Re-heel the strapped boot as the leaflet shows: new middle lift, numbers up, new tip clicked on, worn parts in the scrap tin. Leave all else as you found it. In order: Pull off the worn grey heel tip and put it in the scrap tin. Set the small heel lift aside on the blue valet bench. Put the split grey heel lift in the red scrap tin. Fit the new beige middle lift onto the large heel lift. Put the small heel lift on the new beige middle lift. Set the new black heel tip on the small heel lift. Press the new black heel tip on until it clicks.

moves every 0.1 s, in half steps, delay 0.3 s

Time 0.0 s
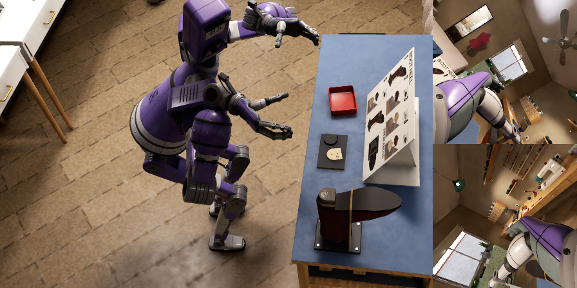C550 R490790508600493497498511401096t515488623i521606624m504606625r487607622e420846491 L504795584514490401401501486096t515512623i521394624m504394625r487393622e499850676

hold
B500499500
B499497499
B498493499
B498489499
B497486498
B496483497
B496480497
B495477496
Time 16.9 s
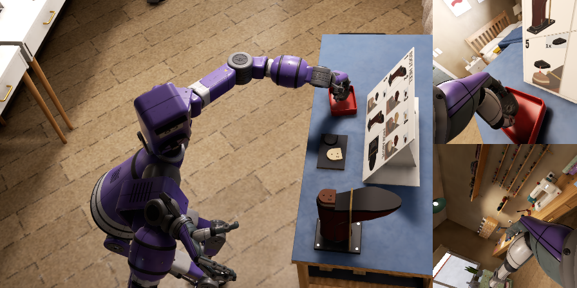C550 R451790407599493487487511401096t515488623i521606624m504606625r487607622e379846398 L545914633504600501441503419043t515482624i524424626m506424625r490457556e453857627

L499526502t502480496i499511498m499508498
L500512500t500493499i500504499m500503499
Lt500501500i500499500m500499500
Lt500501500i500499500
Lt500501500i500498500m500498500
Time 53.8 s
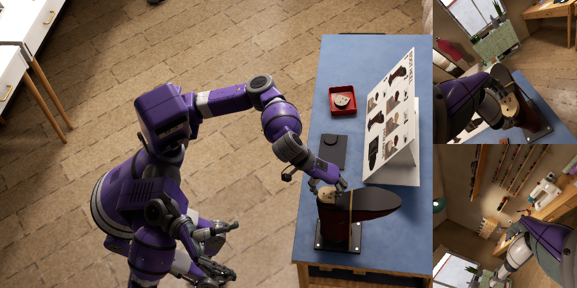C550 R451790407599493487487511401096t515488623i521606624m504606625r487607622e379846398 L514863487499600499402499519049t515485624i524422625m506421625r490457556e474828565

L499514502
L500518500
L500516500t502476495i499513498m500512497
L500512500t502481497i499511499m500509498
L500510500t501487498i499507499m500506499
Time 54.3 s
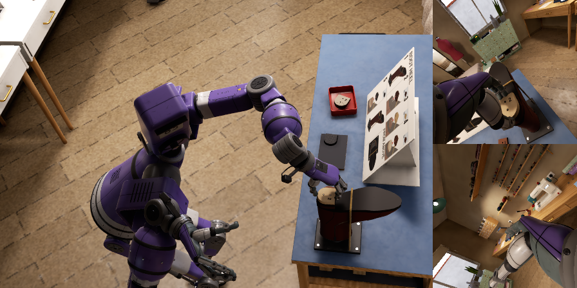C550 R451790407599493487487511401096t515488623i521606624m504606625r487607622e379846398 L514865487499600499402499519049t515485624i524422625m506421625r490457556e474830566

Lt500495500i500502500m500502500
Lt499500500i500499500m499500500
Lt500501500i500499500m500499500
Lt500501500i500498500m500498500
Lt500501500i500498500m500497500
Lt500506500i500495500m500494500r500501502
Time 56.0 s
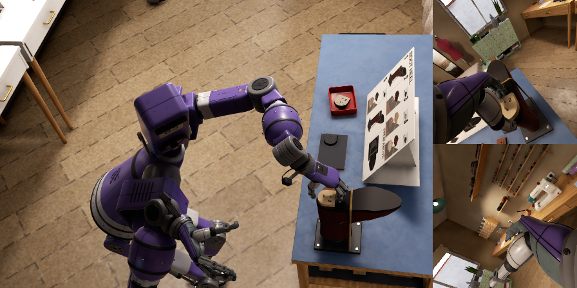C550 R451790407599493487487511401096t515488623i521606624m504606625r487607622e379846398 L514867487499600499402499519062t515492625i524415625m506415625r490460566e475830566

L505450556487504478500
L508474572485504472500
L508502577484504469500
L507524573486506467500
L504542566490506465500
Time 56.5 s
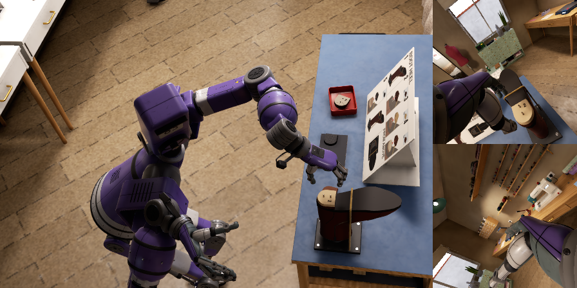C550 R451790407599493487488511401096t515488623i521606624m504606625r487607622e379846398 L515853496512599492403514521063t515492625i524414625m506414625r490460566e473826581

Re500496500 L504558561491506467500e478552586
L503574555496506473500
L505586554501508480500
L506594549506508490500
L505600544509508495500e475548539
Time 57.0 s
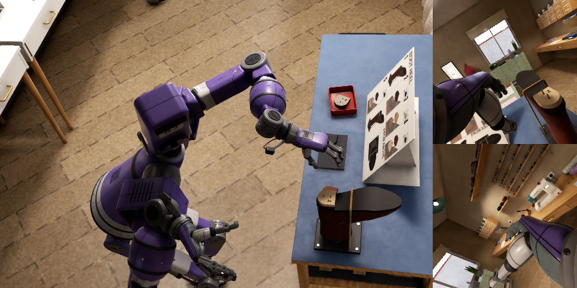C550 R451790407599493487488511401096t515488623i521606624m504606625r487607622e379846398 L518862515542589480414546522063t515492625i524414625m506414625r490460566e468840607

L505600535510506498500e480540527
L506602531509506502500e482540521
L506592524508506509500e488530511
L507576516508504515500e497516500
L504562511508502515500
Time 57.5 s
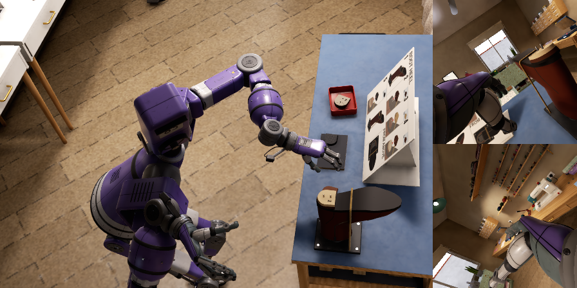C550 R451790407599493487488511401096t515488623i521606624m504606625r487607622e379846398 L519886525547586482419551531063t515492625i524414625m506414625r490460566e462851616

L501546506507502511500
L502524501
L500506500
hold
hold
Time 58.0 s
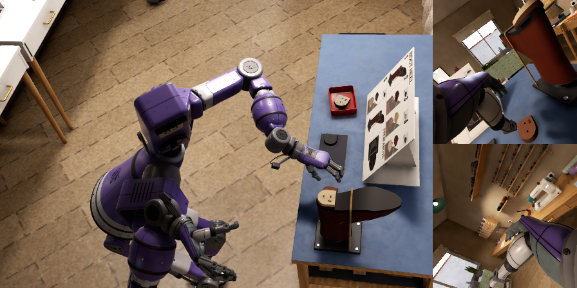C550 R451790407599493487487511401096t515488623i521606624m504606625r487607622e379846398 L520906530538592487416540537063t515492625i524414625m506414625r490460566e461857617

L501512498502500507500
L503524497504500517500
L504532498508500522500
L504534498508500528500
L504536498508500530500e519482474
L504536498508500530500e520482470
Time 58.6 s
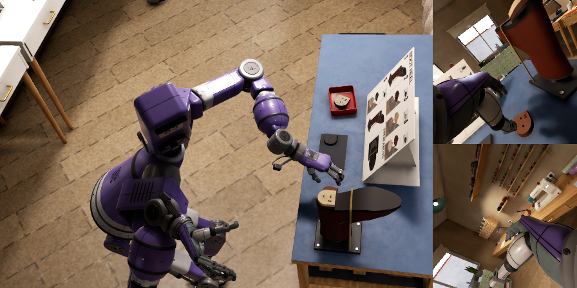C550 R451790407599493487487511401096t515488623i521606624m504606625r487607622e379846398 L520910530530595490413531538063t515492625i524414625m506414625r490460566e463857615

L504532498507502526500
L504530498506502521500
L502530501504500514500
L500528500502500507500t500498500i500503500m500503500
L500520500t500497500i500502500m500502500
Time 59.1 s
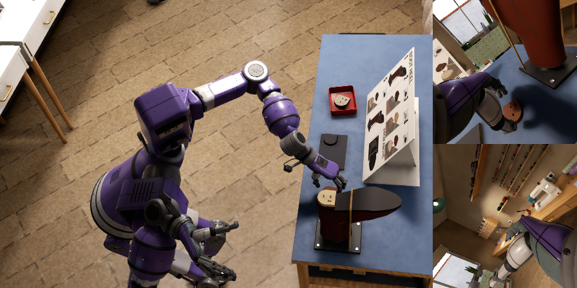C550 R451790407599493487487511401096t515488623i521606624m504606625r487607622e379846398 L520920530504600497408505540063t515492625i524414625m506414625r490460566e467854608

L500514500502500501500t500488499i500506500m500506499r500500498
Lt500499500i500501500m500501500r500500501
Lt500501500r500500501
Lt500499500i500503500m500502501
Lt500496500i500505500m500508501
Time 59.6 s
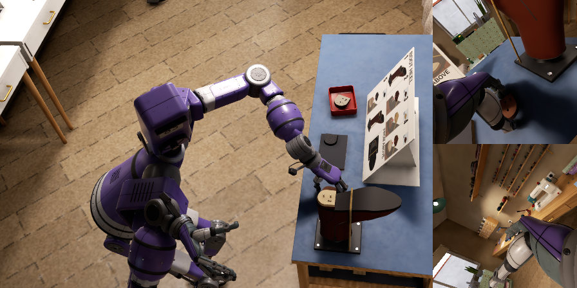C550 R451790407599493487487511401096t515488623i521606624m504606625r487607622e379846398 L520925529499600498408500540054t515486624i524418625m506417625r490460565e468856606

Lm500510501
Lt500496500i500505500m500505500
Lt500499500i500501500m500501500
Lt501489499i499504500m500504499r500500498
Lt501479497i499509499m500509498r500500497
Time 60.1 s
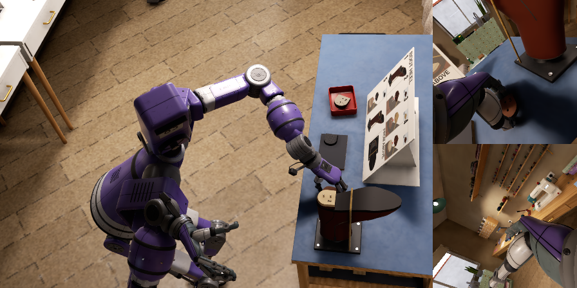C550 R451790407599493487487511401096t515488623i521606624m504606625r487607622e379846398 L520925529499600498408500540050t515485624i524421626m506421626r490460566e468856606

Lt502473494i499513498m499513497
Lr500500497
Lt502474494i499515497m499515497r500500497
hold
Lr500500497
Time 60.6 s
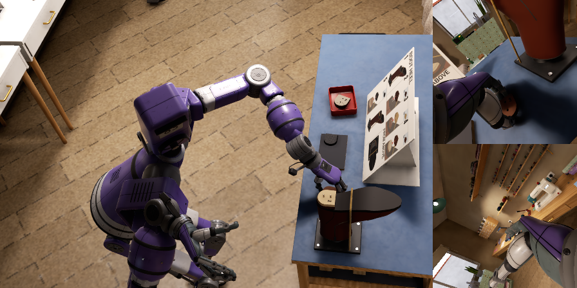C550 R451790407599493487487511401096t515488623i521606624m504606625r487607622e379846398 L520925529499600498408500540046t515483624i524422626m506421625r490460564e468856606

hold
L499504502r500499497
L499490502
L497476503498500499500
L499464502496500489500r500499498
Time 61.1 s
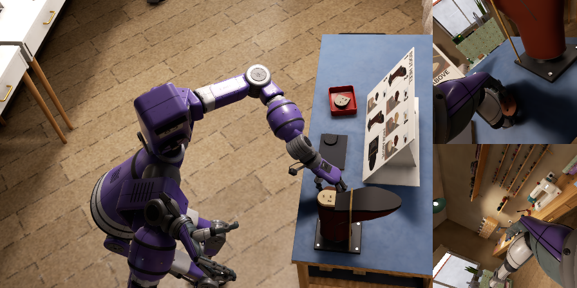C550 R451790407599493487487511401096t515488623i521606624m504606625r487607622e379846398 L520925529499600498408500540046t515483624i524422625m506422625r490460559e468856606

L497462500495500481500
L496466502494498476500e489496519
L494472501492498475500
L496472502492500475500
L497474500494500479500
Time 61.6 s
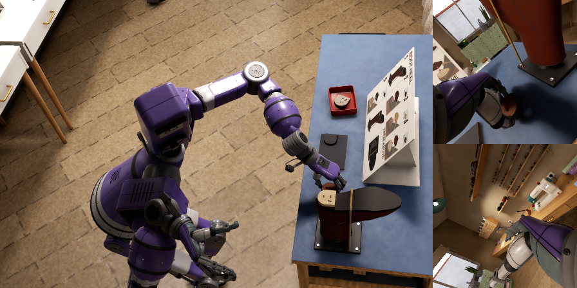C550 R451790407599493487488511401096t515488623i521606624m504606625r487607622e379846398 L520918530507600496409508540046t515483625i524423625m506422625r490458556e466854610

L497478500496500483500
L497482500496500489500
L500488500498500493500
hold
hold
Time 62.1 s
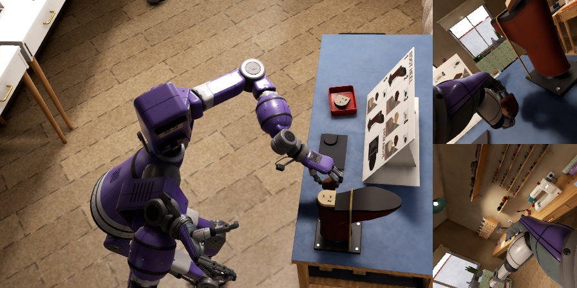C550 R451790407599493487488511401096t515488623i521606624m504606625r487607622e379846398 L519910530528596490412529538046t515483625i524423625m506422625r490458556e463856615

L498484499498500496500
L498464499495498488500
L497446497491498479500e491496514
L495436496489496475500e493494512
L498420490490494481500e500482503
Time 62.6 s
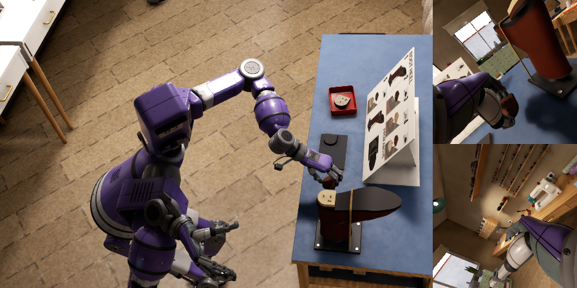C550 R451790407599493487487511401096t515488623i521606624m504606625r487607622e379846398 L519907529532594489414534538046t515483625i524423625m506422625r490458556e462856616

L498404483491494489500e507468495
L498394475490494497500e513458485
L497396469492494504500e518448476
L500402463498492514500e526436457
L503406456502492525500e530426442
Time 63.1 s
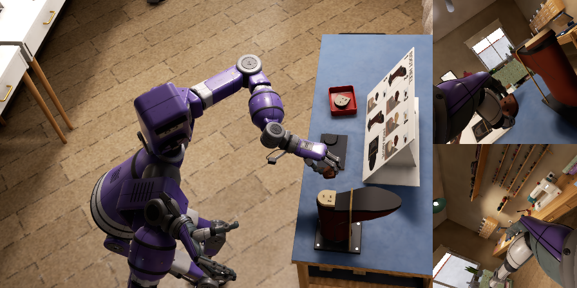C550 R451790408599493487487511401096t515488623i521606624m504606625r487607622e379846398 L519888527547587483419550531046t515483625i524423625m506422625r490458556e462852617

L501422452507494532500
L501430446510494535500
L500444440513494534500
L500454435511494533500
L498468433511496530500
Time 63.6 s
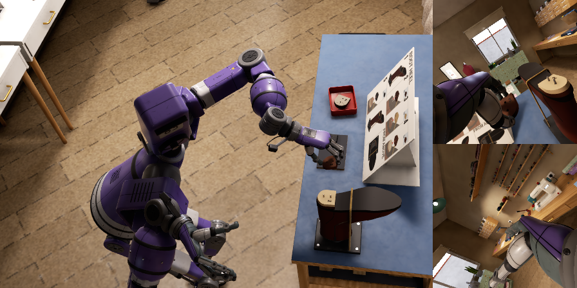C550 R451790407599493487487511401096t515488623i521606624m504606625r487607622e379846398 L519860515530594486409533524046t515483625i524423625m506422625r490458556e470831600

L498480433512496526500
L498490443510496516500e498476418
L499496455507498511500
L501498477
hold
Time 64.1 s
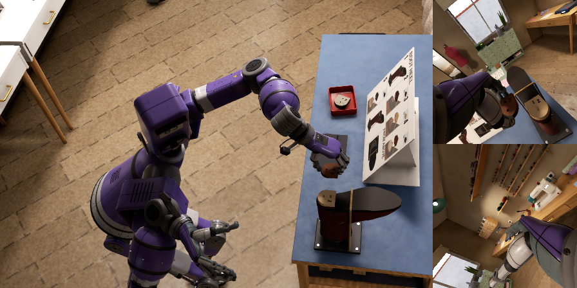C550 R451790407599493487487511401096t515488623i521606624m504606625r487607622e379846398 L518851498502600498402503522046t515483625i524423625m506422625r490458556e472822573

L500500500
hold
L498502499
L493504489
L487510478
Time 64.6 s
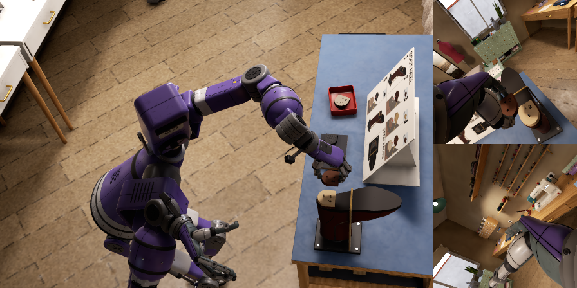C550 R451790408599493487487511401096t515488623i521606624m504606625r487607622e379846398 L518851493499600500402499521046t515483625i524423625m506422625r490458556e472821569

L485526472500498500500
L485540474498496499500
L489542483
L497532495
L500524500
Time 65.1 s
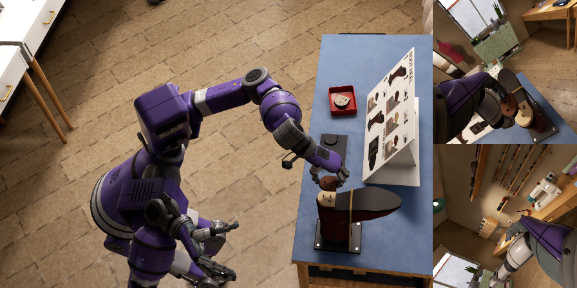C550 R451790407599493487487511401096t515488623i521606624m504606625r487607622e379846398 L515855489500600500402500520046t515483625i524423625m506422625r490458556e473823565

L500514500
L500510500
L500508500
L500506500
L500504500
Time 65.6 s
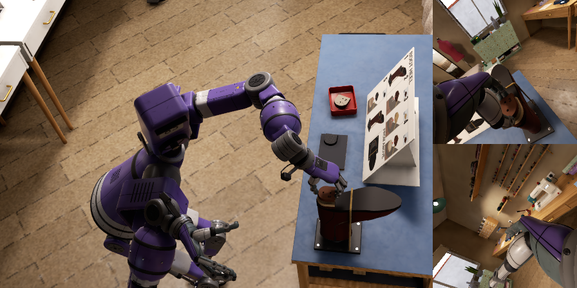C550 R451790407599493487487511401096t515488623i521606624m504606625r487607622e379846398 L514862487500600499402500519046t515483625i524423625m506422625r490458556e474826566

hold
L500502500
hold
L500500500
L500500500
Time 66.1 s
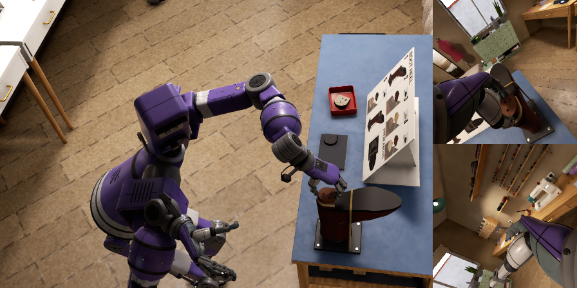C550 R451790407599493487487511401096t515488623i521606624m504606625r487607622e379846398 L514863487500600499402500519046t515483625i524423625m506422625r490458556e474827566

L500506500e499494502
L500514500
L500512500
L500510500
hold
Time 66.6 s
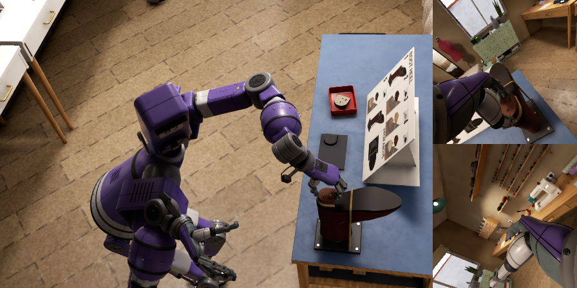C550 R451790407599493487487511401096t515488623i521606624m504606625r487607622e379846398 L514864487500600499402500519046t515483625i524423625m506422625r490458556e474826566

L500504500
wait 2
Lt500486498i499507500m500507499
Lt500499500i500500501m500501500
Lt500501500i500499500m500499500
Lt500501500i500499500m500498500
Lt500501500i500498499m500498500
Lt500502500i500497500m500497500
Lt500507500i500494500m500495500r500501504
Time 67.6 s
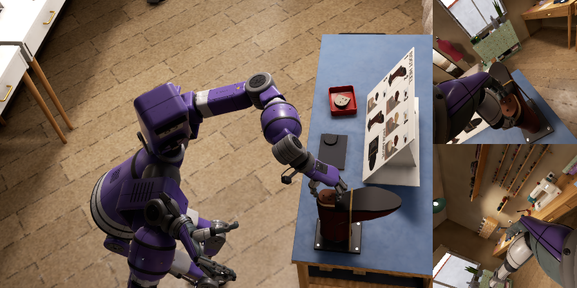C550 R451790407599493487487511401096t515488623i521606624m504606625r487607622e379846398 L514866487500600499402500519050t515485625i524421626m506421626r490458556e474827566

Lt500505500i500496500m500497500r500501505
Lt500503500i500499500r500501505
Lr500501506
hold
Lt500499500r500500504
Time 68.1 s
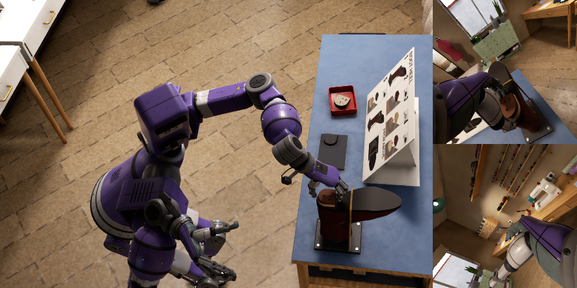C550 R451790407599493487487511401096t515488623i521606624m504606625r487607622e379846398 L514866487500600499402500519060t515491625i524416626m506416626r490459560e474827566

hold
Lr500500501
hold
L500488500
L500468500
L500454513498496496500t500501500i500499500m500499500
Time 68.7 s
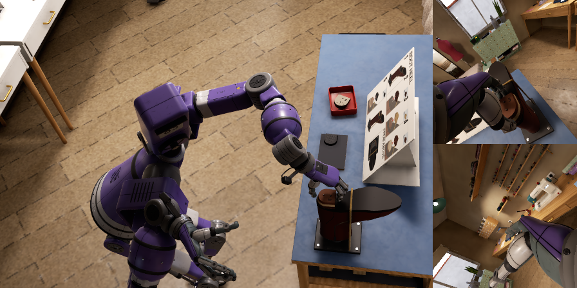C550 R451790407599493487487511401096t515488623i521606624m504606625r487607622e379846398 L514866487500600499402500519059t515490625i524417626m506416626r490460566e474827566

L501450540493490489500
L501456561487486481500
L502472569484484476500
L502482572483480473500e490496583
L502488572483480473500
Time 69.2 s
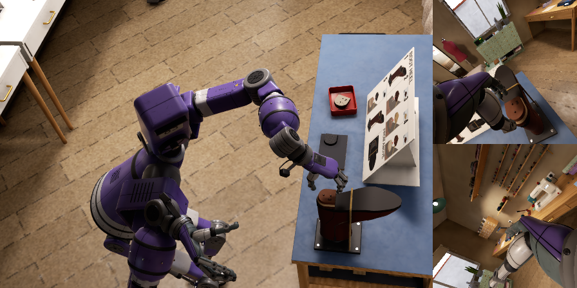C550 R451790407599493487488511401096t515488623i521606624m504606625r487607622e379846398 L514856492506600496401507515060t515491625i524416626m506415626r490460566e473823574

L502492569482480475500
L502498569482478475500
L502502572484476476500
L503506578485472480500e483512554
L506512583489470488500e482510550
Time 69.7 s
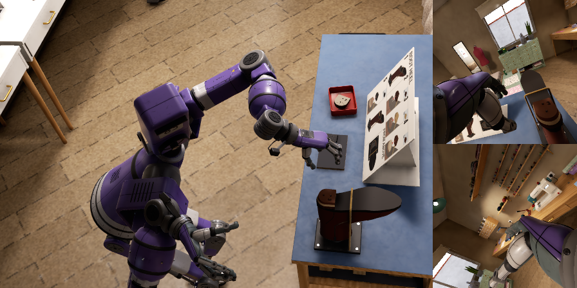C550 R451790407599493487488511401096t515488623i521606624m504606625r487607622e379846398 L516852511532593483405532494061t515491625i524416626m506415626r490460566e470825595

L508514587491466495500e483512546
L509522589493464502500e485516540
L508526585493464505500e487520534
L508532585492464504500e485518534
L509536580492466504500
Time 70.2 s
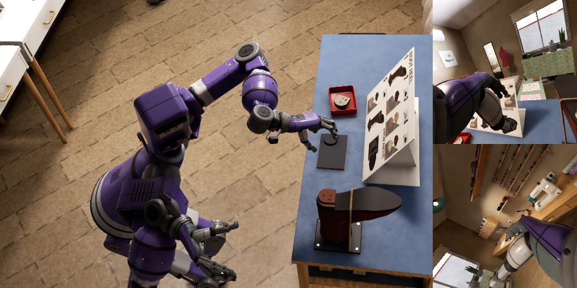C550 R451790407599493487488511401096t515488623i521606624m504606625r487607622e379846398 L517854533549586484416541464061t515491625i524416626m506415626r490460566e465829608

L507542579492464504500
L507548576490464502500
L508554575492464501500
L508558572492466501500e486524523
L506564570490466499500
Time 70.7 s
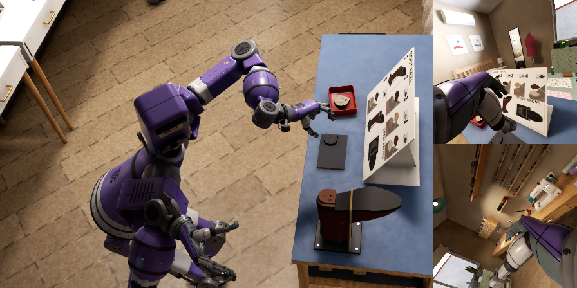C550 R451790407599493487488511401096t515488623i521606624m504606625r487607622e379846398 L519864556550586493432534435061t515491625i524416626m506415626r490460566e461836617

L506570568490466499500
L506578565492468501500
L507582560493470502500
L506580552492474506500e494526508
L506572539493480515500
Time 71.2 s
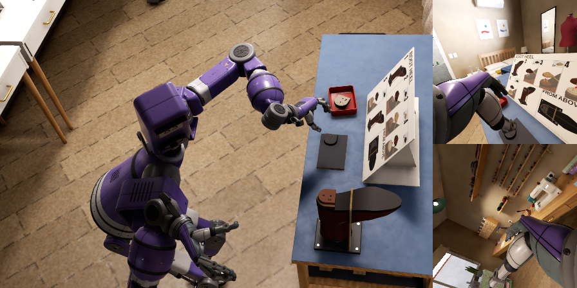C550 R451790407599493487488511401096t515488623i521606624m504606625r487607622e379846398 L521882576551586502457527414061t515491625i524416626m506415626r490460566e457846623

L504558527494486516500
L503548515496490515500
L502532507496494507500
L500514503
hold
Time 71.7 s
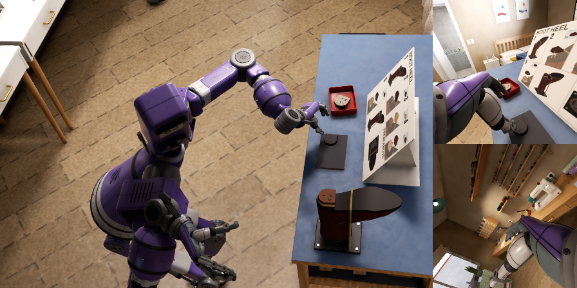C550 R451790407599493487488511401096t515488623i521606624m504606625r487607622e379846398 L522901588541591505473518405061t515491625i524416626m506415626r490460566e457852623

hold
hold
L514504496499500507500
L525512492498500514500
L528522492496500523500
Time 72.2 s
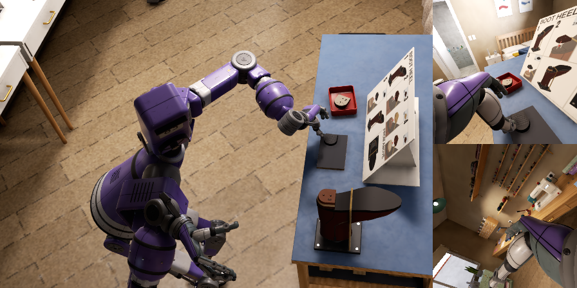C550 R451790407599493487487511401096t515488623i521606624m504606625r487607622e379846398 L522904588539592505474516405061t515491625i524416626m506415626r490460566e457853623

L524532494497500529500
L517538496496502530500
L513540497496502530500e519506471
L508540499497500526500e517504473
L506536499496500520500
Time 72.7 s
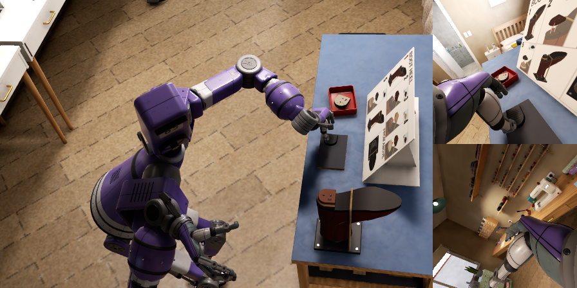C550 R451790407599493487487511401096t515488623i521606624m504606625r487607622e379846398 L527911587518598502471507404061t515491625i524416626m506415626r490460566e462854616

L502532501497500513500
L502528501501500506500t500498500i500502500m500503500
L500522500t500497500i500501500m500502500
L500514500500500500500t501489499i499505500m500506499r500500498
L500506500t500499500i500501500m500501500r499500500
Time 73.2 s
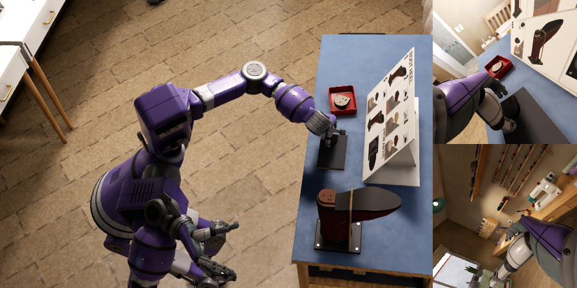C550 R451790407599493487487511401096t515488623i521606624m504606625r487607622e379846398 L528920587501600499471500404061t515491625i524416626m506415626r490460566e465856612

Lt501490499i500506499m500505499r500500499
Lt500498500i500502500m501500500r500500501
Lt500496500i500505500m500499500
Lt500496500i500499500m500499500
hold
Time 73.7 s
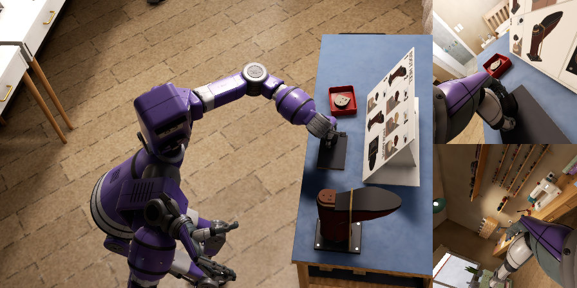C550 R451790407599493487487511401096t515488623i521606624m504606625r487607622e379846398 L528922587501600499471500404051t515485624i524420625m506419625r490460565e465857611

Lt500496500
Lt500496500
Lt500496500
Lt500496500
Lt500496500
Lt500495499i500503500m500503500
Lt501485497i499508499m500508498r500500497
Lt502476494i499513498m500512497
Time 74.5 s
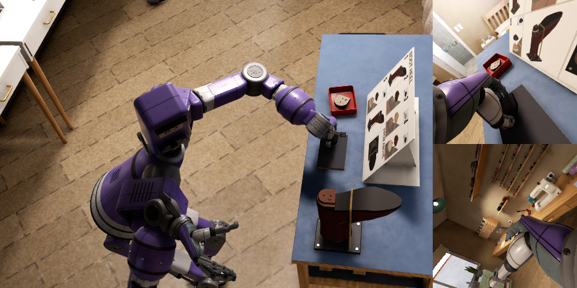C550 R451790407599493487487511401096t515488623i521606624m504606625r487607622e379846398 L528922586501600499471500404049t515482625i524419625m506418625r490460566e465857611

Lt502476494i499513498m499513497r500500497
Lt502476494i499514498m499513497r500500497
hold
Lr500500497
Lr500499497
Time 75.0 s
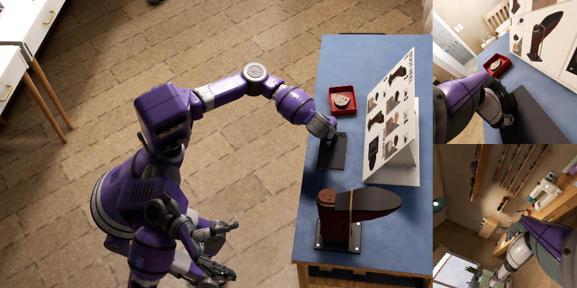C550 R451790407599493487488511401096t515488623i521606624m504606625r487607622e379846398 L528922587501600499471500404044t515479624i524421625m506419625r490460563e465857611

L500500500
L498484499501500498500r500499497
L498464499501500493500
L497452497501500483500
L495450493503500474500m500512498r500499499
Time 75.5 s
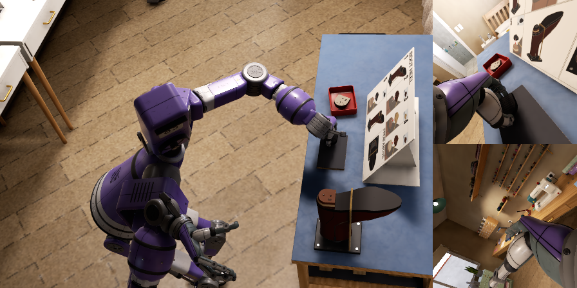C550 R451790407599493487487511401096t515488623i521606624m504606625r487607622e379846398 L528921587501600500471500404044t515479624i524421625m506420625r490459558e465857611

L495456491503500471500e489482519
L495464488502500473500
L495474481501500477500
L494484479501500483500
L497492485
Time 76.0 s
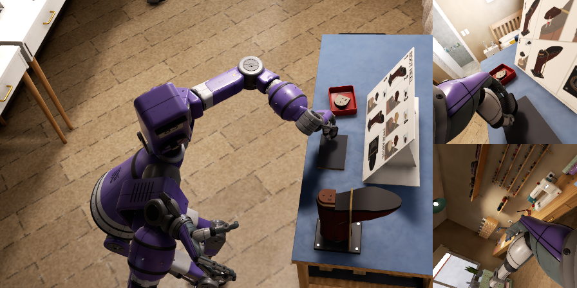C550 R451790407599493487488511401096t515488623i521606624m504606625r487607622e379846398 L528909584524597502472509405044t515479624i524421625m506420625r490457556e462853616

L499498494
hold
hold
L498484496502504494500
L496466489503508487500
L494454482504510480500
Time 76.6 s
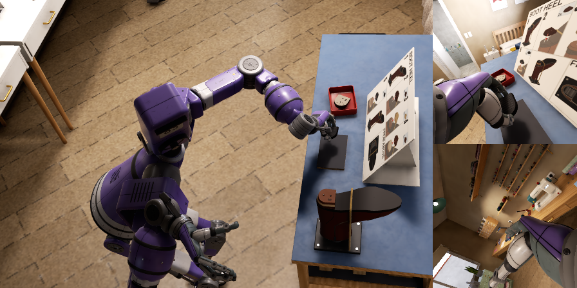C550 R451790407599493487487511401096t515488623i521606624m504606625r487607622e379846398 L527907581531595502472511405044t515479624i524421625m506420625r490457556e462853616

L493450474505514475500
L492440462508522478500e500476500
L491430451508528484500e503468497
L492426441511532491500e505466494
L492432438511534496500e507466488
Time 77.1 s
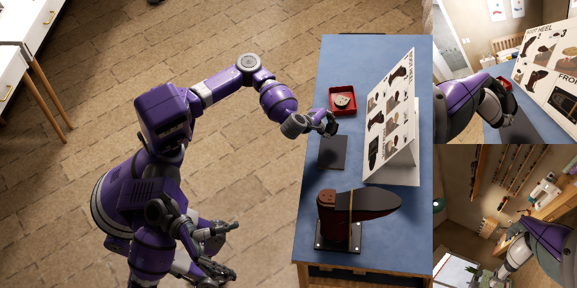C550 R451790407599493487487511401096t515488623i521606624m504606625r487607622e379846398 L527896576546589502465520408044t515479624i524421625m506420625r490457556e461849618

L493436437511534499500
L493442437513536500500
L491446435511536499500
L491448433511536499500
L493454434513536497500e506468484
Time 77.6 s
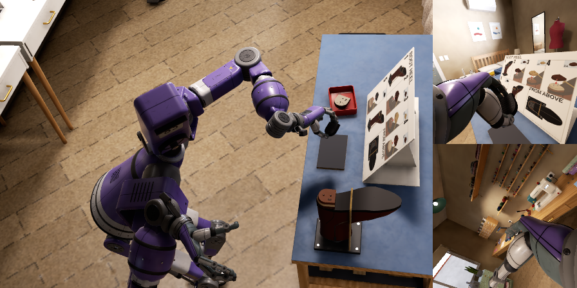C550 R451790407599493487487511401096t515488623i521606624m504606625r487607622e379846398 L525878562551586497443531424044t515479624i524421625m506420625r490457556e463842615

L491458433513536497500e507470480
L491462430510536498500e507476480
L492462428510536498500e507476480
L492466428510536503500e506474477
L492470431512534510500
